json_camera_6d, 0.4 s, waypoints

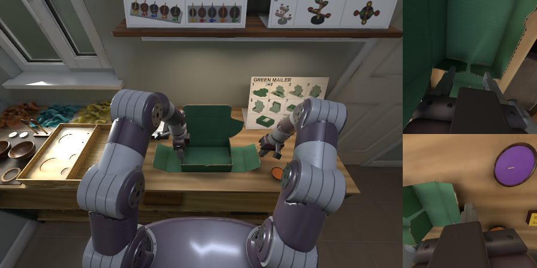R 308 101 840, -17 59 79, 98 10 14, 0. L -96 81 802, 0 63 77, 0 77 -63, 66. Base. Head 0 50. Camera 748, 0 -64 -77
{"right": {"position": [0.308, 0.101, 0.840], "rotation": [-0.002, -0.804, 0.595, 0.985, 0.102, 0.141], "gripper": 0.000}, "left": {"position": [-0.096, 0.081, 0.802], "rotation": [1.000, -0.002, -0.002, 0.001, 0.773, -0.634], "gripper": 0.066}, "base": [0.000, 0.000, 0.000], "head": [0.001, 0.871]}

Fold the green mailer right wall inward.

{"right": {"position": [0.275, 0.098, 0.833], "rotation": [-0.002, -0.799, 0.601, 0.985, 0.103, 0.140], "gripper": 0.000}, "left": {"position": [-0.096, 0.087, 0.808], "rotation": [1.000, -0.004, -0.003, 0.001, 0.768, -0.641], "gripper": 0.067}, "base": [0.000, 0.000, 0.000], "head": [0.000, 0.871]}
